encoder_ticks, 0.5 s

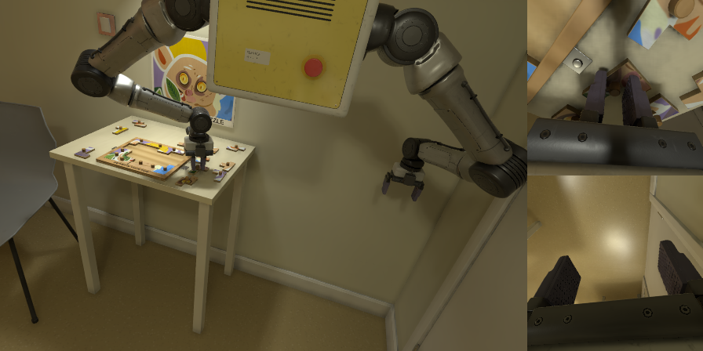R joints -11 54 -15 104 47 -77 21, 325 -442 807, 0 0 -100, 0 -100 0, 94. L joints 7 58 -62 120 32 -71 93, 236 282 782, 0 0 -100, 51 -86 0, 22. Torso joints 447. Base. Camera -719 -86 1340, 87 11 -49, 21 -97 14
1920,2658,1882,3237,2585,1175,2284,94,2126,2707,1340,3418,2411,1239,3103,22,447,0,0,2048

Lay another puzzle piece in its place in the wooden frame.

1920,2658,1882,3237,2585,1175,2284,94,2127,2712,1342,3427,2413,1234,3105,0,447,0,0,2048
